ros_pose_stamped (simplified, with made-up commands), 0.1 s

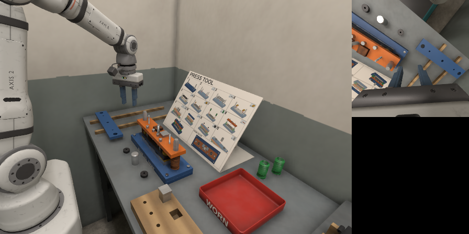R 433 216 177, 0 1 -100, -66 75 1, 37. Base. Camera 187 -529 490, 48 76 -44, 85 -52 4
pose: {position: {x: 0.4330, y: 0.2164, z: 0.1769}, orientation: {x: -0.350, y: 0.937, z: 0.004, w: 0.002}}
gripper: {position: 0.0369}
base: {forward: 0.0000, left: 0.0000, turn_left: 0.000}

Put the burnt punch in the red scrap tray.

pose: {position: {x: 0.4508, y: 0.1779, z: 0.1797}, orientation: {x: -0.275, y: 0.961, z: 0.003, w: 0.002}}
base: {forward: 0.0002, left: 0.0000, turn_left: 0.000}
